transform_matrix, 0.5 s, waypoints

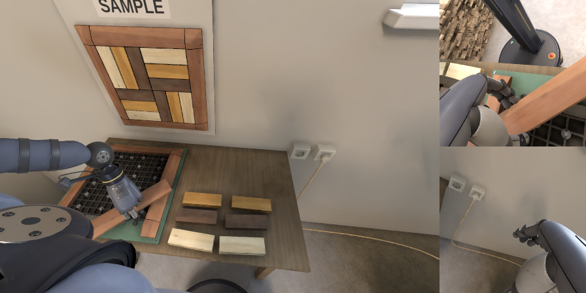R 381 -360 386, 0 0 -100, 100 0 0, 96, tips 15 -12 123, 21 106 124, 4 106 125, -13 107 122, -28 104 102. L 238 421 70, 12 22 -97, 46 85 25, 45, tips 15 -17 124, 24 -76 126, 7 -76 126, -10 -43 56, -22 -42 51. Base. Head 24 47. Camera 123 33 654, 62 28 -73, 41 -91 0
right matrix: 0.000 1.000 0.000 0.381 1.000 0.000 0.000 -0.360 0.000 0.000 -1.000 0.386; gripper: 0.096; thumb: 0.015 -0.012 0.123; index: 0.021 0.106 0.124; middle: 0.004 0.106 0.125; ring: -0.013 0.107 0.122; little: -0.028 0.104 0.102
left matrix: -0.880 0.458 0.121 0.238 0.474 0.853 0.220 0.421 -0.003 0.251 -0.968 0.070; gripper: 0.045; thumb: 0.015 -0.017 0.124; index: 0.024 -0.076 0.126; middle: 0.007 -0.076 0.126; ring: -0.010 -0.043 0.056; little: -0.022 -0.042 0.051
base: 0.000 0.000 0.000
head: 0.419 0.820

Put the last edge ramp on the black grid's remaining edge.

left matrix: -0.590 0.782 0.203 0.194 0.808 0.570 0.153 0.465 0.004 0.254 -0.967 0.070; gripper: 0.030; thumb: 0.017 -0.046 0.117; index: 0.023 -0.062 0.123; middle: 0.005 -0.061 0.121; ring: -0.011 -0.042 0.056
